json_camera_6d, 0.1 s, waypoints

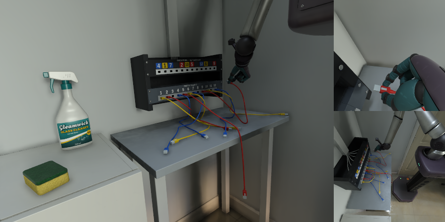R 347 -159 952, -38 63 68, 86 -3 50, 1, tips 13 35 124, 20 57 125, 6 45 62, -10 43 56, -22 42 51. Base. Camera 1031, -8 -98 -20
{"arm": {"position": [0.347, -0.159, 0.952], "rotation": [-0.336, -0.775, 0.535, 0.863, -0.026, 0.504], "gripper": 0.001, "thumb": [0.013, 0.035, 0.124], "index": [0.020, 0.057, 0.125], "middle": [0.006, 0.045, 0.062], "ring": [-0.010, 0.043, 0.056], "little": [-0.022, 0.042, 0.051]}, "base": [0.000, 0.000, 0.000]}

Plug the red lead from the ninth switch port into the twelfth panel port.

{"arm": {"position": [0.322, -0.212, 0.917], "rotation": [-0.450, -0.764, 0.462, 0.801, -0.117, 0.586], "gripper": 0.000, "thumb": [0.019, 0.061, 0.113], "index": [0.021, 0.031, 0.111], "middle": [0.006, 0.045, 0.062], "ring": [-0.011, 0.043, 0.055], "little": [-0.022, 0.041, 0.051]}, "base": [0.000, 0.000, 0.000]}
